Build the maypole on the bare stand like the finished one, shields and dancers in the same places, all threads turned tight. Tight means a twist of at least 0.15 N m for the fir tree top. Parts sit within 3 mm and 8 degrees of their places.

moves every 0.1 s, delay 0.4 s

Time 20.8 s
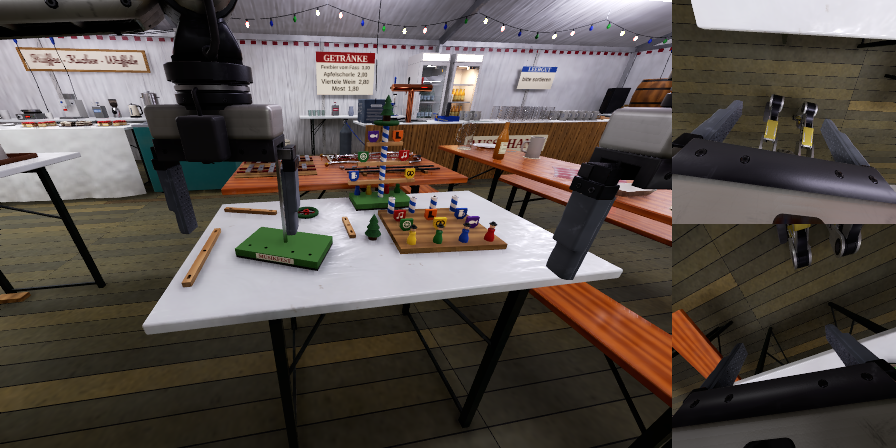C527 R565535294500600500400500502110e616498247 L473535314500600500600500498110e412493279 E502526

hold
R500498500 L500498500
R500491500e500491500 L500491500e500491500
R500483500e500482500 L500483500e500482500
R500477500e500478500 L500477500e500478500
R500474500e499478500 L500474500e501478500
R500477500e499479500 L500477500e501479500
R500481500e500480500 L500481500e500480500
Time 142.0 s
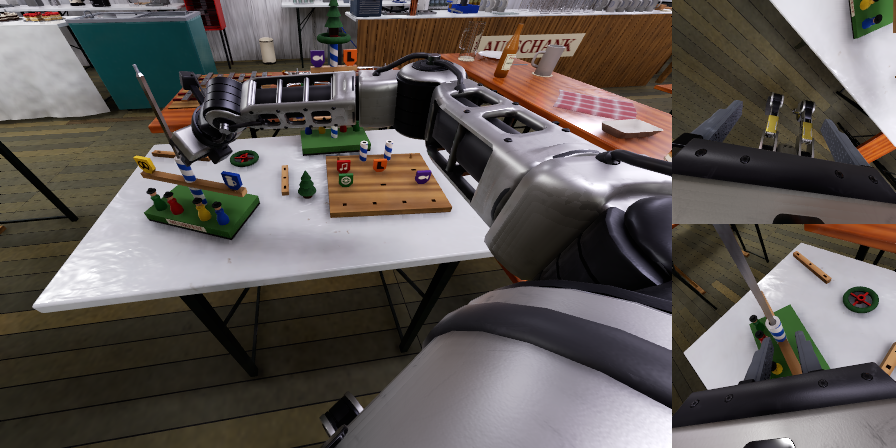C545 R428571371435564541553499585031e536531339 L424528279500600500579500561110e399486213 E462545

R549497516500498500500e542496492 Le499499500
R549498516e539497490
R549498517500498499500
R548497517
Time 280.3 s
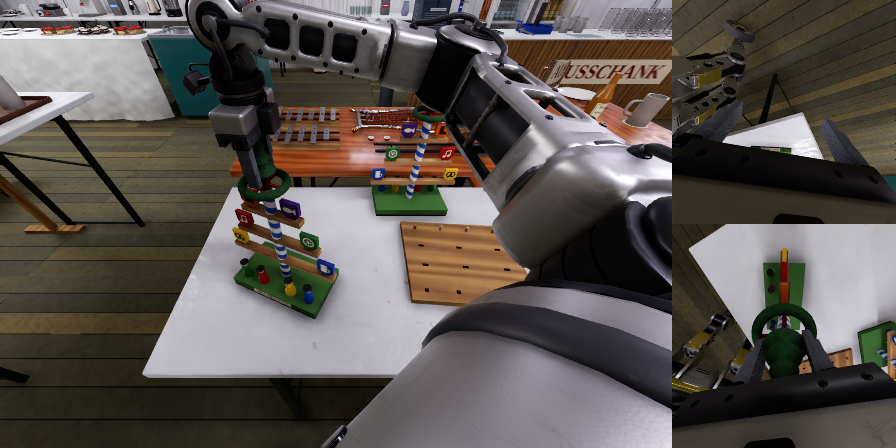C545 R468565343501600499538500593049e539523339 L391588227516597521420500560110e402539146 E462545

R501500499500554499500e502493499
R501500499500554499500
R501500499500555499500
R501500499500555500500
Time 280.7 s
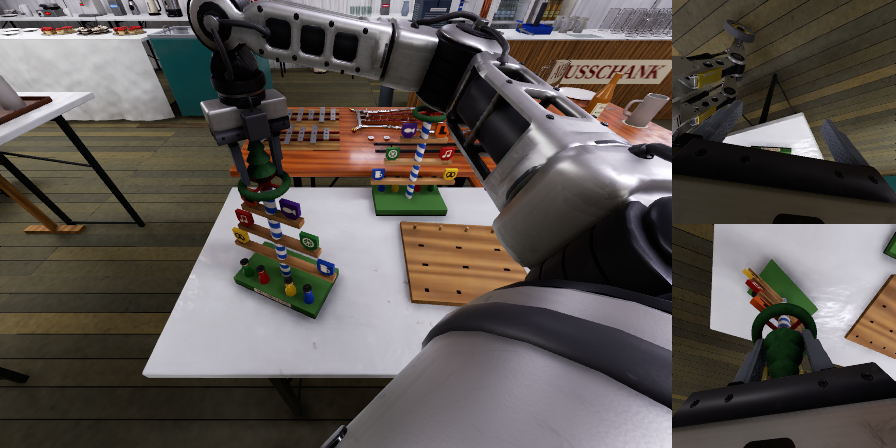C545 R468565343500600499594500534049e539522339 L391588227516597521420500560110e402539146 E462545

R500500499500554500500
R500500499500553500500
R500500499500545500500
R500500499500534500500
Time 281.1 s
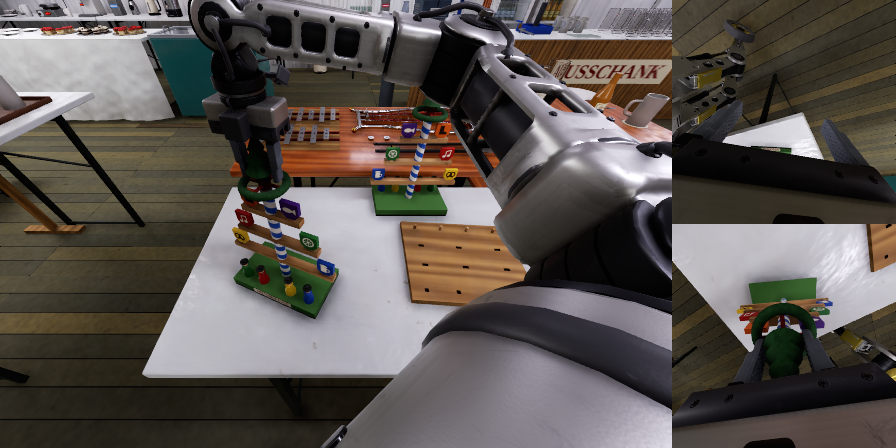C545 R468565343500600499588500453049e540520339 L391588227516597521420500560110e402539146 E462545

R500500499500520500500
hold
hold
R500500500500500500513
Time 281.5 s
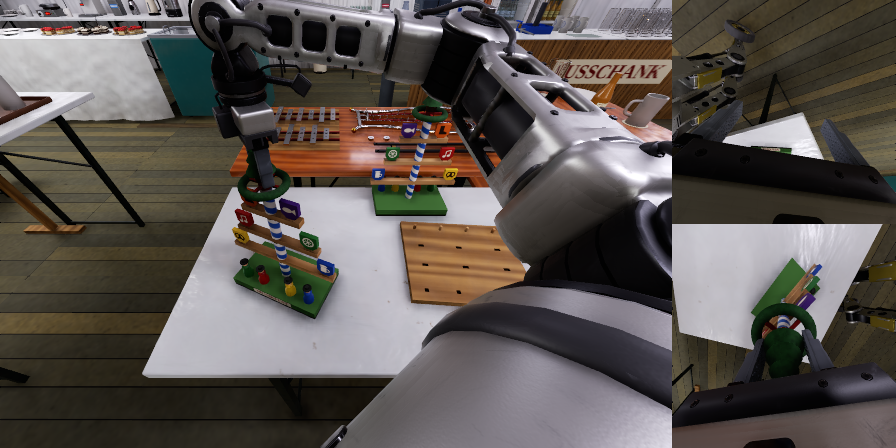C545 R468566343499600499540500408049e540520339 L391588227516597521420500560110e402539146 E462545

hold
R500500500500499500500
R500500500500490500500
R500500500500478500500
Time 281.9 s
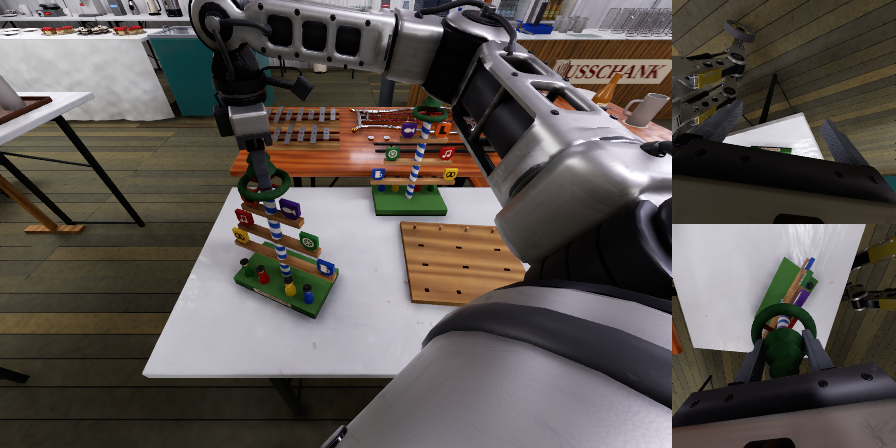C545 R468566343499600499533500406062e540520339 L391588227516597521420500560110e402539146 E462545

R500500500500465500500
R500500500500453500500
R500500500500448500500
R500500500500447500500
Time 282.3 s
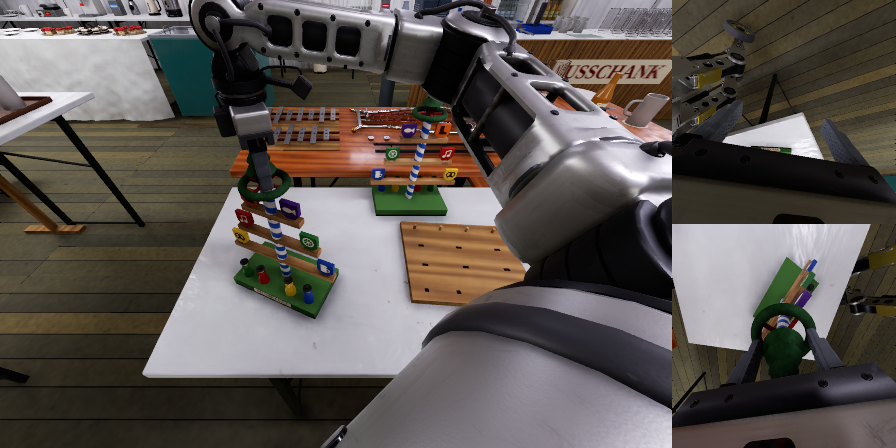C545 R468566343500600499548500412062e540520339 L391588227516597521420500560110e402540146 E462545

R500500500500446500500
R500500500500446499500e499500500
R500500500500446499500
R500500500500447500500
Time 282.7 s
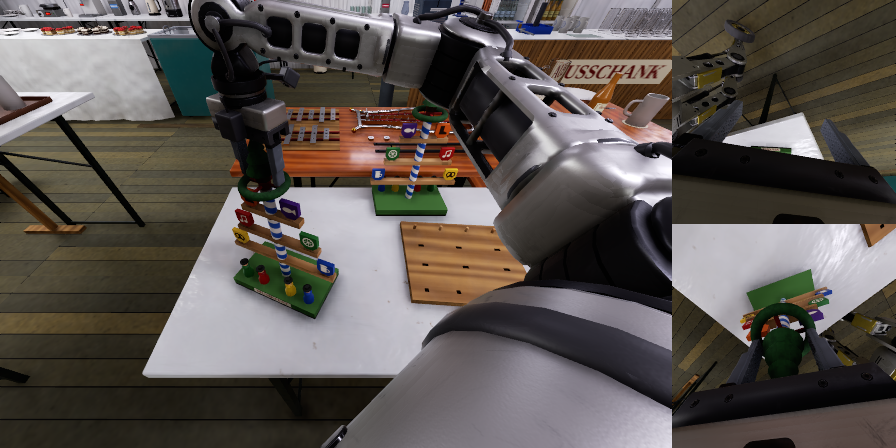C545 R468565343500600499595500470062e539522339 L391588227516597521420500560110e402540146 E462545

R500501500500447500500
R500500501500446500500
R500500500500446500500
R500500500500447500500
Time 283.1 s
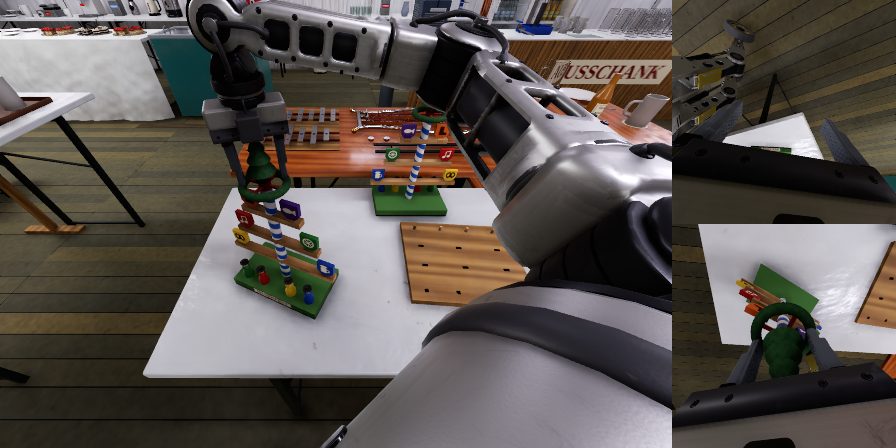C545 R468566343501600499587499549062e539523339 L391589227516597521420500560110e402540146 E462545

R500500500500447500500
R500500500500446500500e501499500
R500500500500446500500
R500499500500446500500
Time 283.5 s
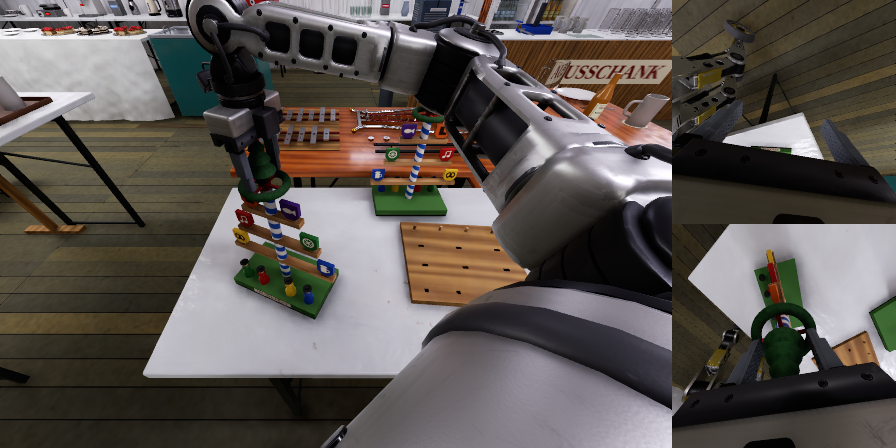C545 R468566343501600501524499597062e539524339 L391589227516597521420500560110e402539146 E462545

R500500500500447500500
R500500501500447499500
R500500500500446499500
R500500500499446500500
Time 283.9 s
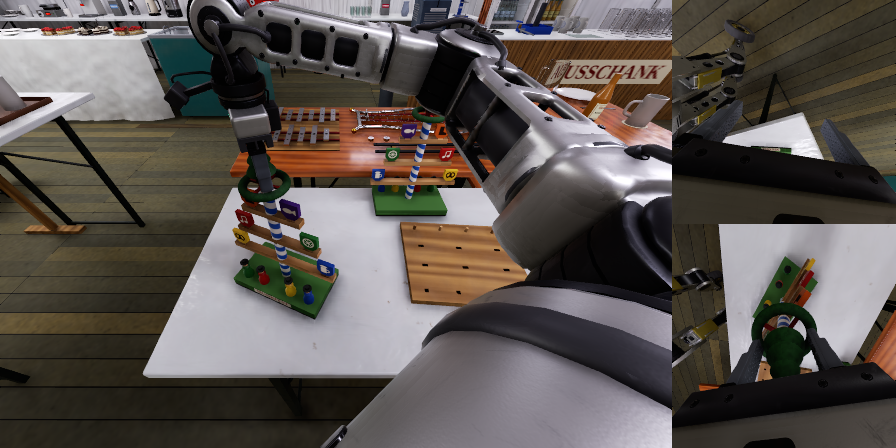C545 R468566343500600501445499583062e539524339 L391589227516597521420500560110e402539146 E462545

R500500500499447500500
R500500500500447500500
R500500500500446500500e499499500
R500500500500447500500
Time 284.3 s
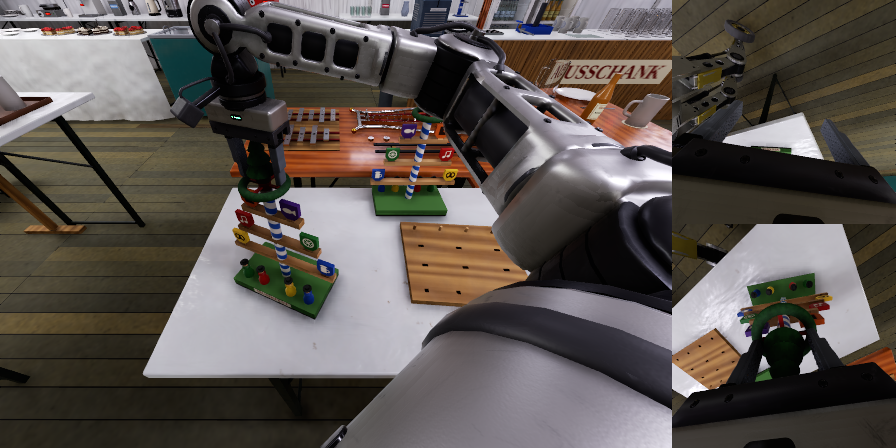C545 R468566343500600501401499516062e539525339 L391589227516597521420500560110e402539146 E462545

R500500500500456500500
R500501500500466500500
R500500500500477500500
R500500500500485500460
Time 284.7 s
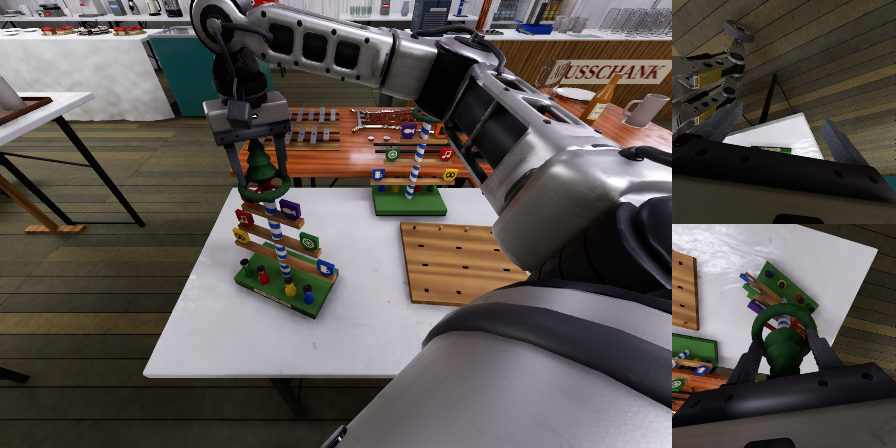C545 R468566343499600500420499440062e539526339 L391589227516597521420500560110e402540146 E462545

R500500500500492500460
R500500500500497500490
R500500500500500500490
R500500500500501500490
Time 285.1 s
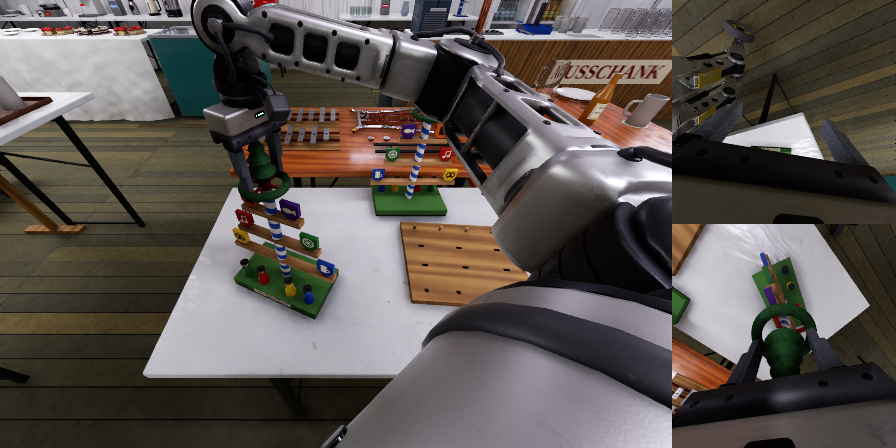C545 R468566343499600500449499414050e539526340 L391589227516597521420500560110e402539146 E462545

R500500500500510500500
R500500500500522500500
R500500500500535500500
R500500500500547500500
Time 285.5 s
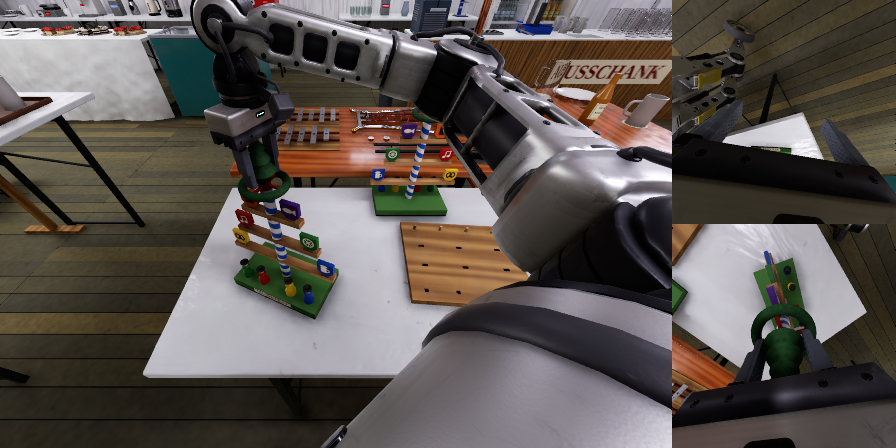C545 R468566343499600500451499413049e539526339 L391589227516597521420500560110e402539146 E462545

R500500500500553500500e499496500
R500500501500554500500
R500500501500554500500
R501500501500555500500
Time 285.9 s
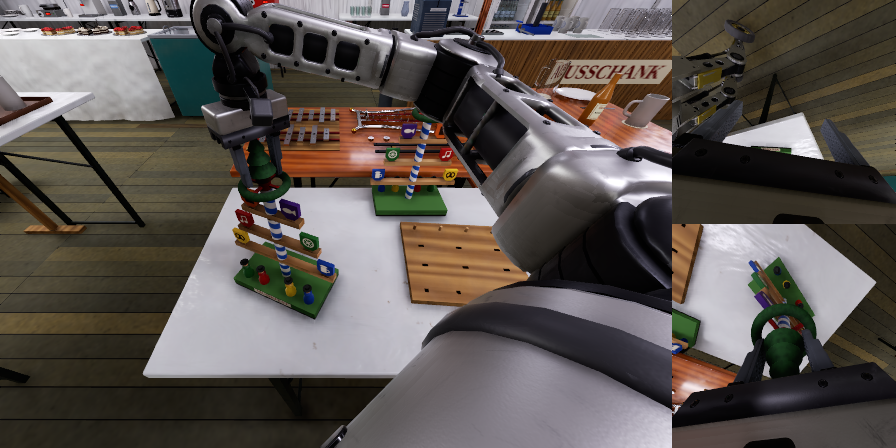C545 R468566343499600500415499448049e539526339 L391589227516597521420500560110e402539146 E462545

R501500501500555500500
R501500501500555500500e501495499
R501500500500555500500
R501500500500554500500
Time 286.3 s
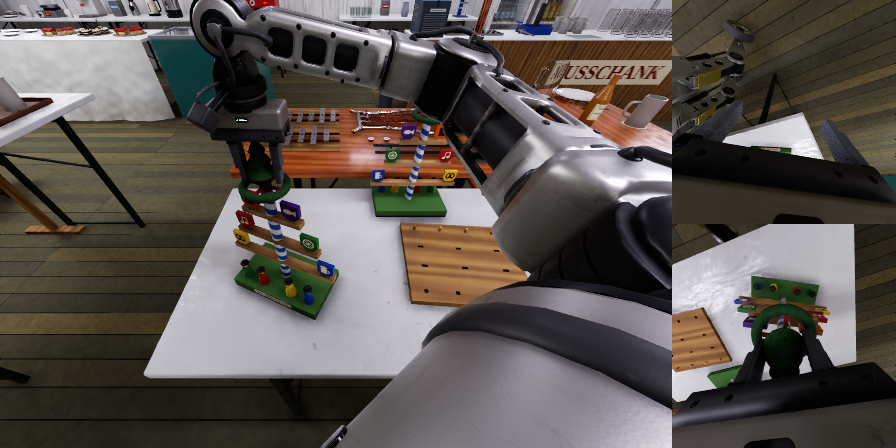C545 R468567343500600500404499528049e539526340 L391589227516597521420500560110e402539146 E462545

R501500500500554500500
R501500500500555500500
R501500500500555500500
R501500500500554500500
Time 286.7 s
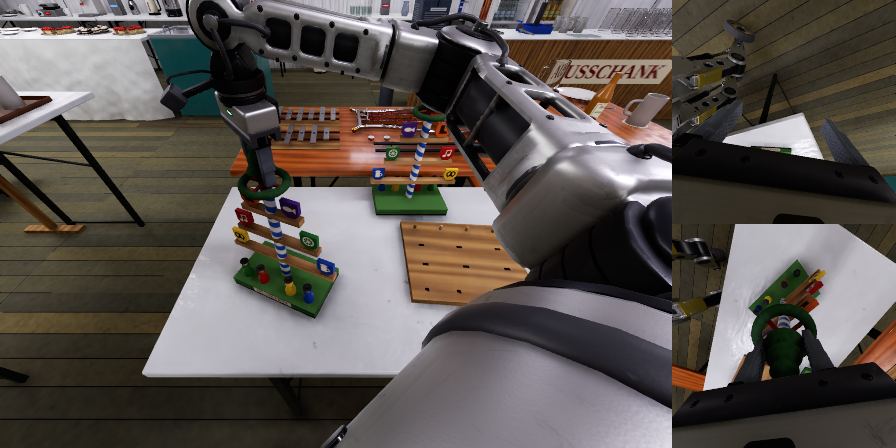C545 R468565343500600500456500590049e539523339 L391588227516597521420500560110e402539146 E462545

R501500500500554500500
R501500500500554500500
R501500499500554500500
R501500499500555500500
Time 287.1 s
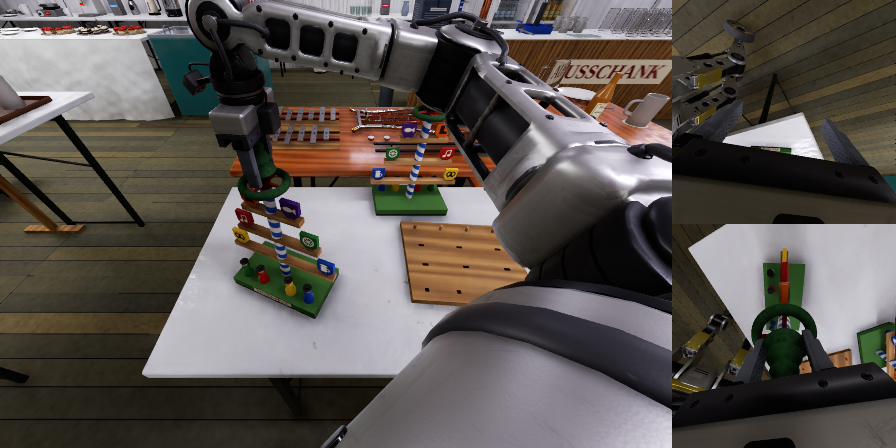C545 R468565343501600500537500593049e539523339 L391588227516597521420500560110e402539146 E462545

R501500499500555500500e501496500
R501500499500554500500
R501500499500554500500
R501500499500554500500
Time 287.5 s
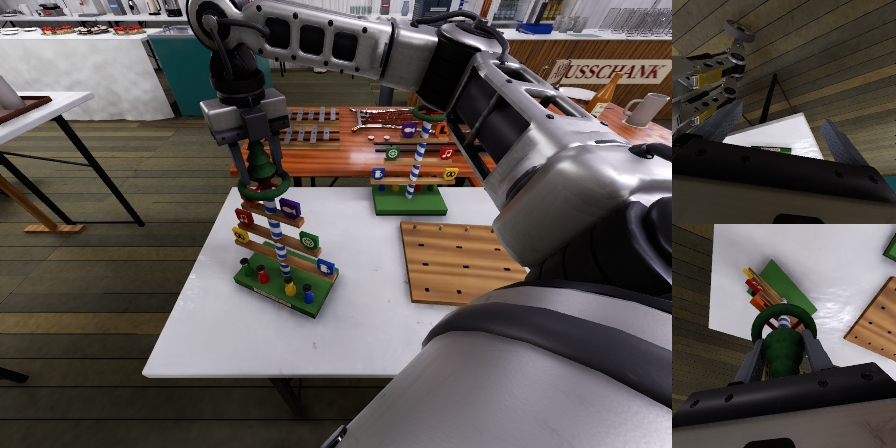C545 R468565343501600499594500535049e539522339 L391588227516597521420500560110e402539146 E462545

R500500499500554500500
R500500499500554500500e501493499
R500500499500546500500
R500500499500534500500
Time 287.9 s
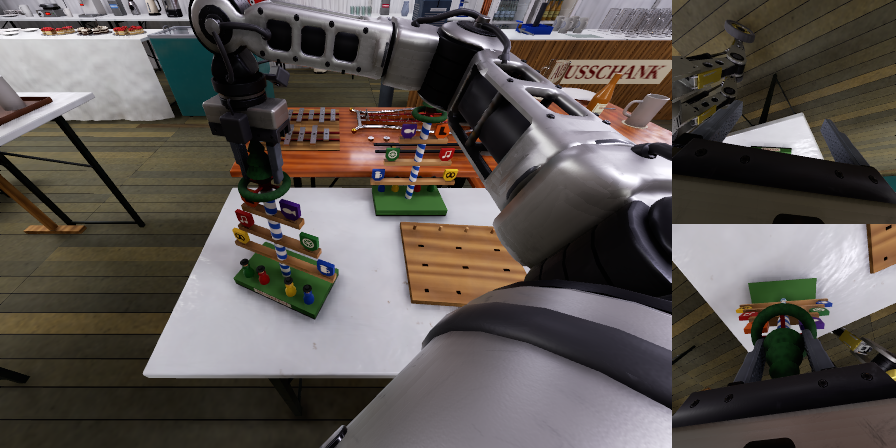C545 R468566343500600499589500455049e539522339 L391589227516597521420500560110e402539146 E462545

R500500499500519500500
hold
hold
R500500500500500500513
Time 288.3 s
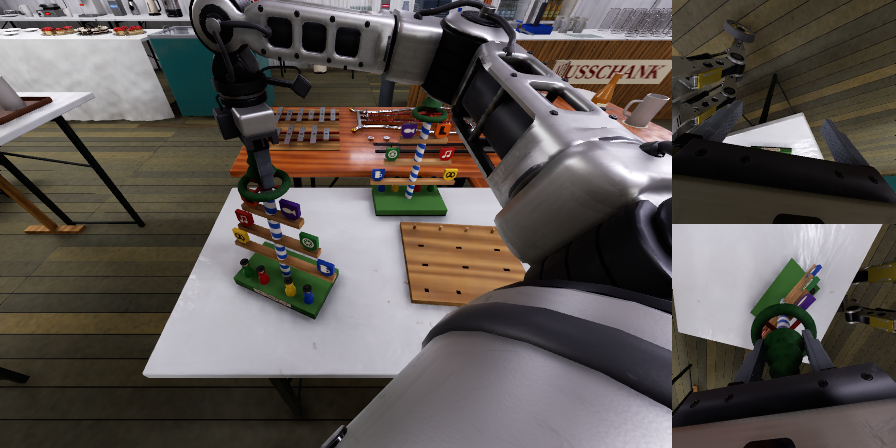C545 R468566343500600499540499409049e540520339 L391588227516597521420500560110e402539146 E462545

hold
hold
hold
R500500500500499500500
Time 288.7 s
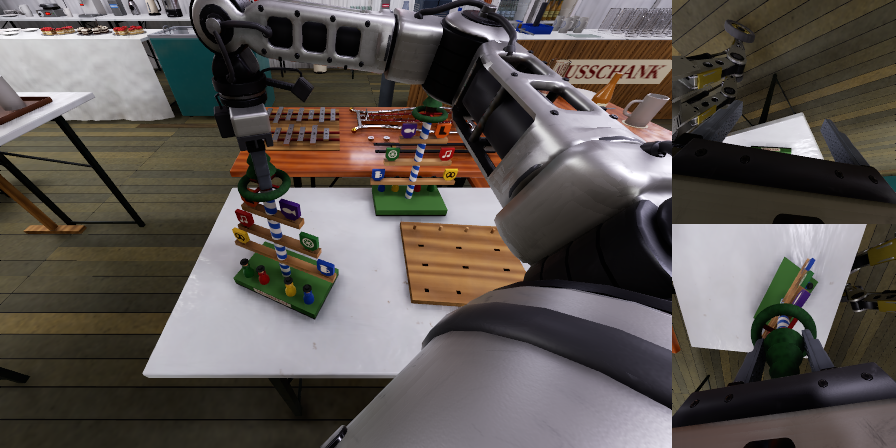C545 R468566343500600499535499406058e540520339 L391588227516597521420500560110e402539146 E462545

R500500500500490500500
R500500500500479500500
R500500500500464500500
R500500500500450500500
R500500500500443500500
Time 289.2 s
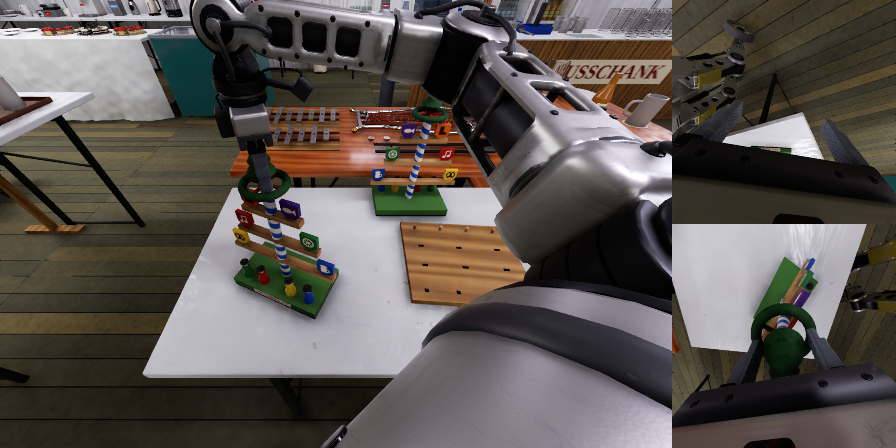C545 R468566343500600499537499407062e540520339 L391588227516597521420500560110e402540146 E462545

R500500500500442500500
R500500500500442500500
R500500500500441500500
R500500500500441500500
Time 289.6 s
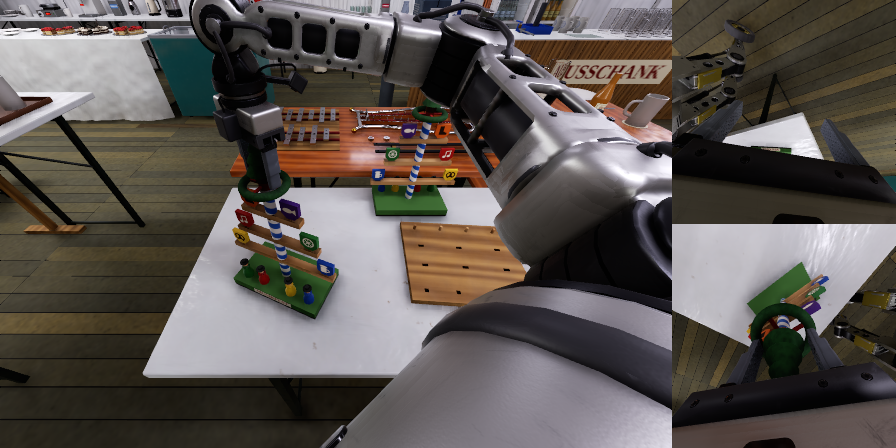C545 R468566343500600499584499446062e539521339 L391588227516597521420500560110e402539146 E462545

R500500500500442500500
R500500500500442500500
R500500500500442500500e501499500
R500500500500442500500
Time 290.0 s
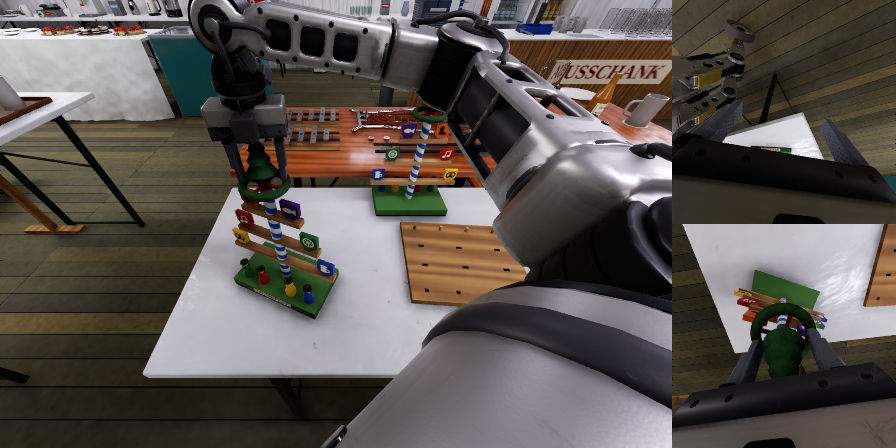C545 R468566343501600499595500532062e539523339 L391588227516597521420500560110e402539146 E462545

R500500500500442500500
R500501500500441500500
R500500500500441500500
R500499500500442500500
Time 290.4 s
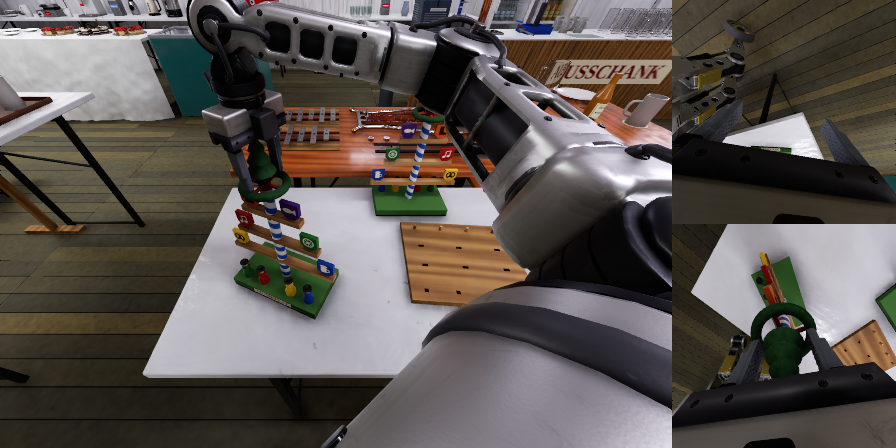C545 R468566343501600500535500594062e539523339 L391589227516597521420500560110e402539146 E462545

R500500501500442500500
R500501501500442500500
R500500500500442500500
R500500499500442499500
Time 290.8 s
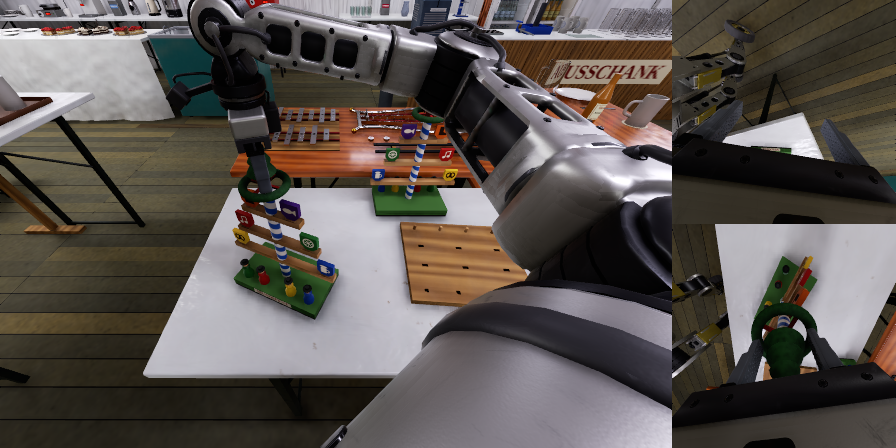C545 R468566343500600501449499586062e539525339 L391589227516597521420500560110e402539146 E462545

R500500500500442499500e499499500
R500500500500442500500
R500500500500442500500
R500500500500452500500
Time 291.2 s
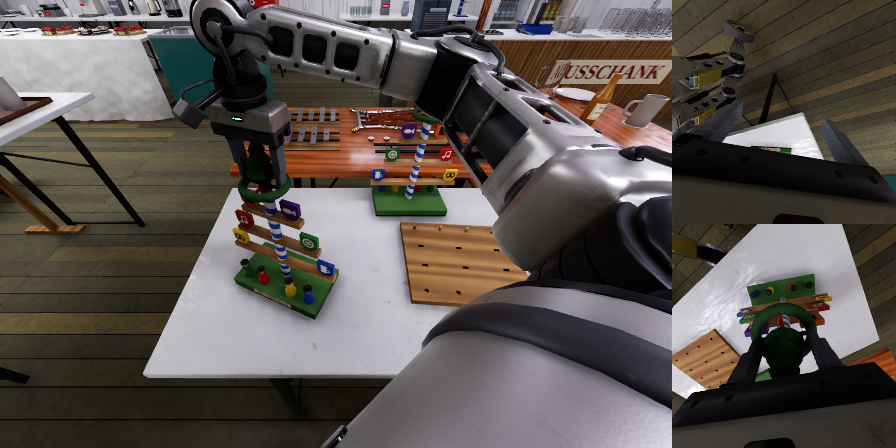C545 R468566343499600501401499514062e539526339 L391589227516597521420500560110e402539146 E462545

R499500500500465500500
R500500500500477500500
R500500500500485500460
R500500500500492500460
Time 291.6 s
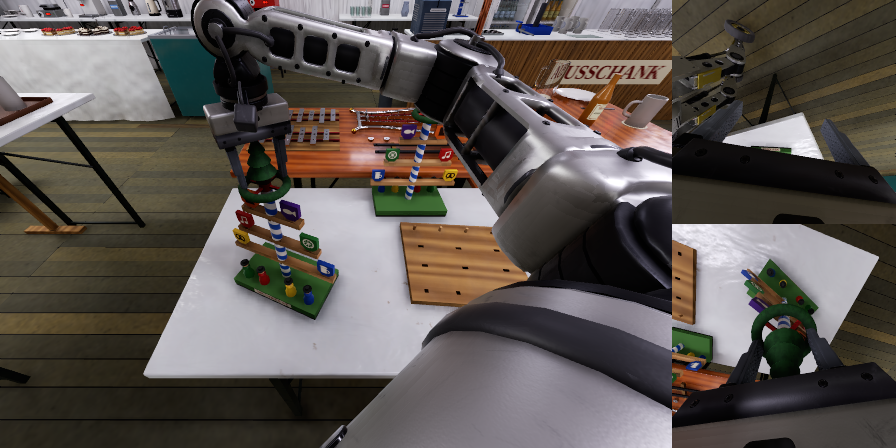C545 R468567343499600500425500434062e539527340 L391589227515597521420500560110e402540146 E462545

R500500500500497500460
R500500500500500500490
R500500500500501500490
R500500500500510500490
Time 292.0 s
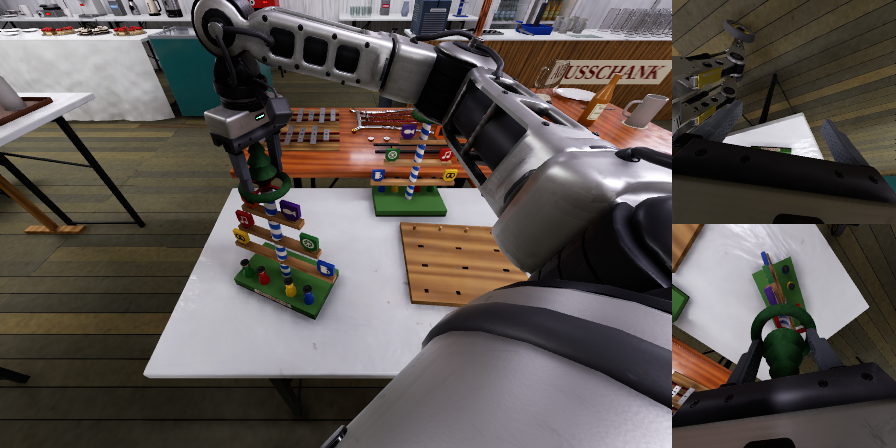C545 R468567343499600500450499413050e539527340 L391589227516597521420500560110e402540146 E462545

R500500500500522500500
R500500500500535500500
R500500500500547500500e500497500
R500500500500553500500 Le500502500
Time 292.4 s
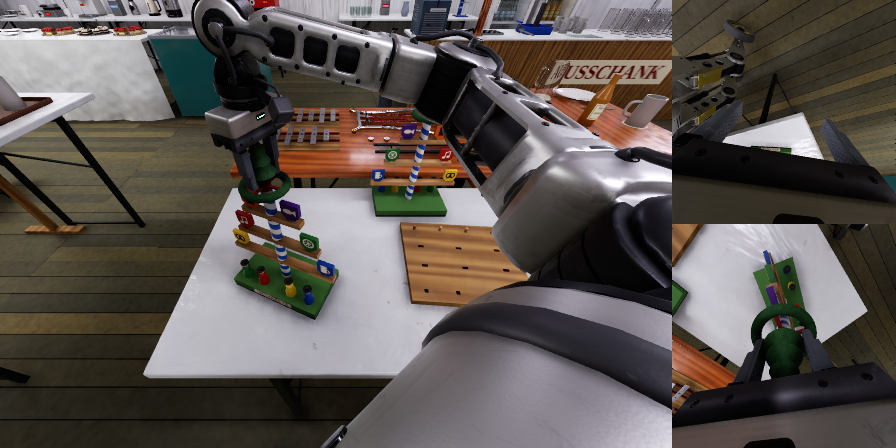C545 R468567343499600500449499414050e539527340 L391589227516597521420500560110e402540146 E462545

R500500500500554500500e500495499
R500500500500554500500
R500500501500555500500
R501500501500555500500
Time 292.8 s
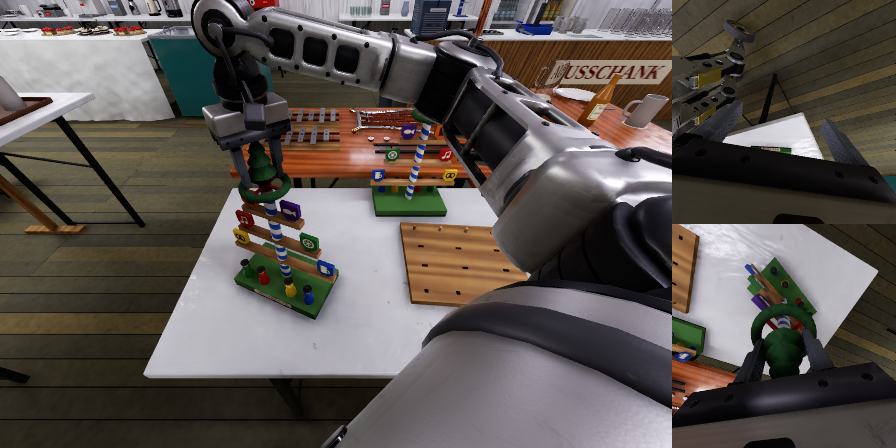C545 R468567343499600501409499457050e539527339 L391589227515597521420500560110e402540146 E462545

R501500500500555500500
R501500500500554500500
R501500500500554500500
R501500500500555500500
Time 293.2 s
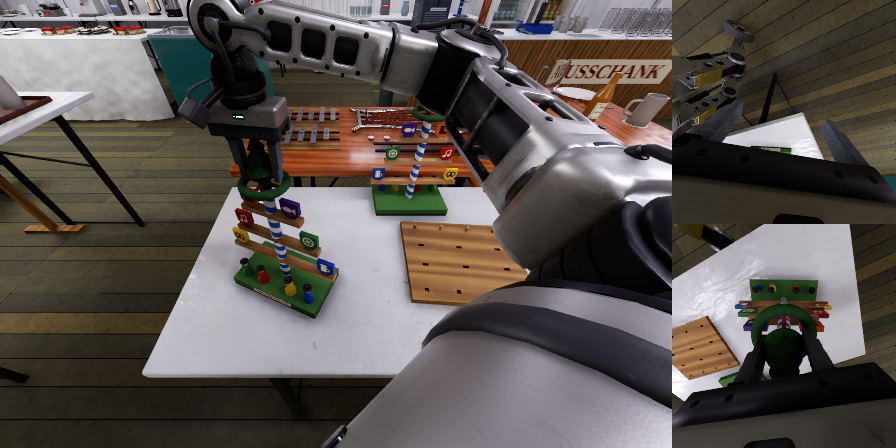C545 R468566343500600501408500538050e539524339 L391588227516597521420500560110e402540146 E462545

R501500500501555500500
R501500500501554500500
R501500500501554500500
R501500500501554500500e501496500
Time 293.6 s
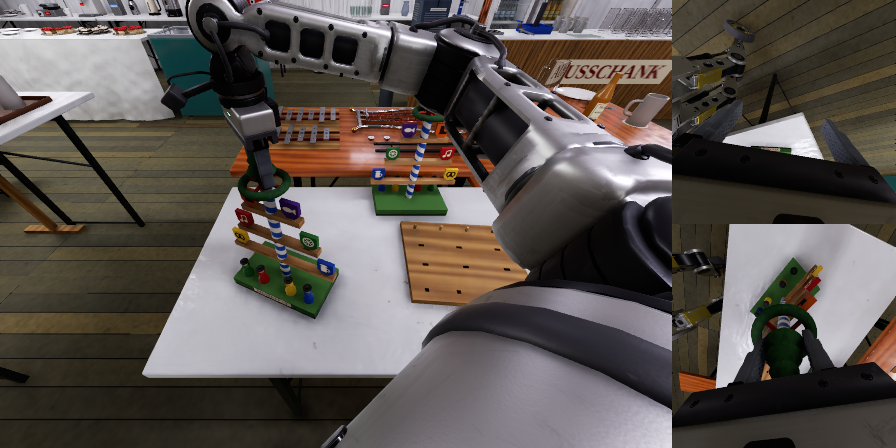C545 R468566343501600500466500594050e539524339 L391588227516597521420500560110e402540146 E462545

R501500500501554500500
R501500500501555500500
R501500499501555500500
R501500499500554500500
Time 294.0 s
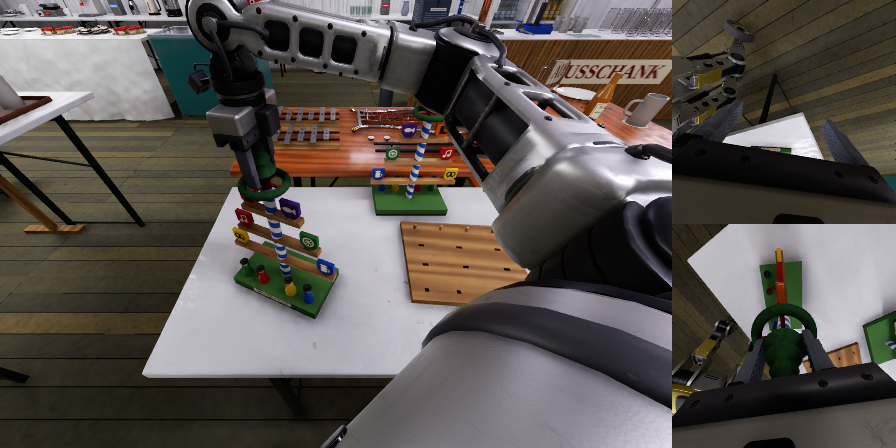C545 R468566343501600500547500588050e539523339 L391588227516597521420500560110e402539146 E462545

R501500499500554500500e502494499
R501500499500555500500
R501500499500555500500
R500500499500554500500
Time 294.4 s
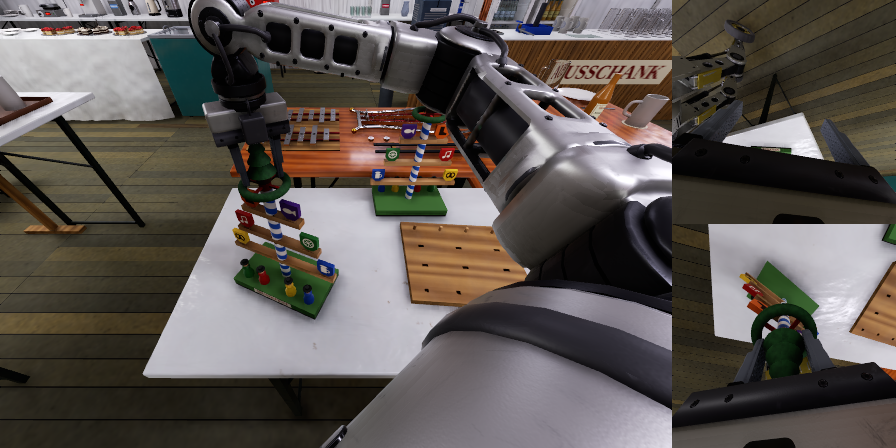C545 R468566343500600500597500525050e539523339 L391589227516597521420500560110e402540146 E462545

R500500499500553500500
R500500499500545500500
R500500499500534500500
R500500499500519500500
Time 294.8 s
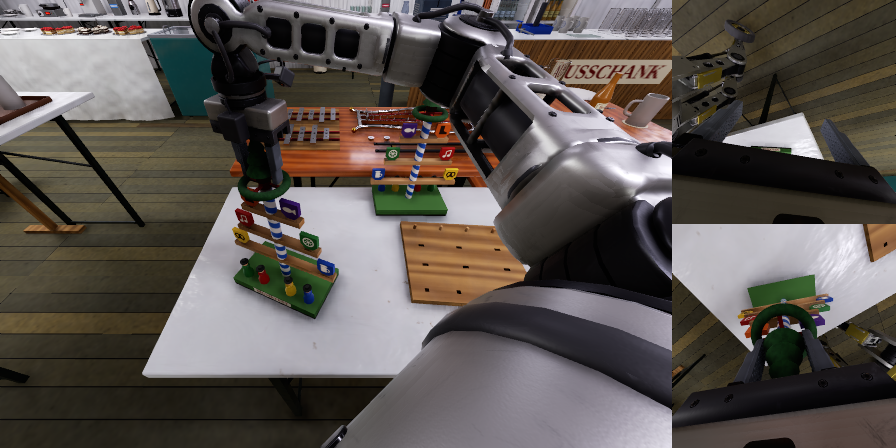C545 R468566343500600499583500445050e539520339 L391588227516597521420500560110e402540146 E462545

R500500500500507500500
hold
hold
R500500500500499500512
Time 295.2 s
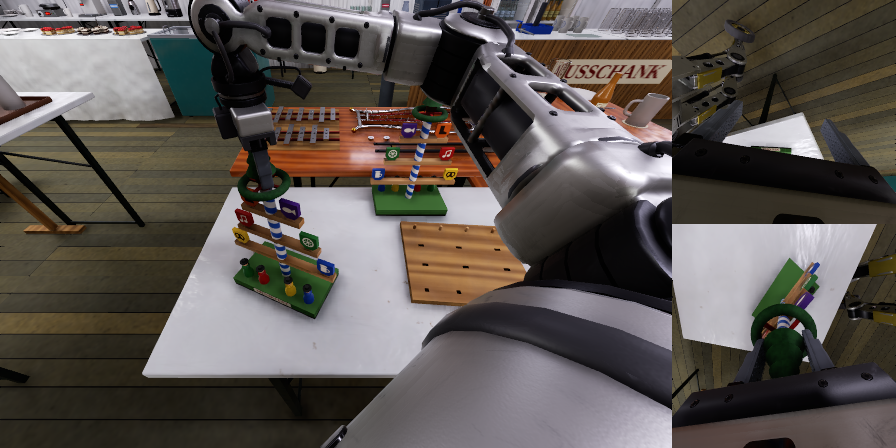C545 R468566343500600499537499407050e540520339 L391588227516597521420500560110e402540146 E462545

hold
hold
hold
hold
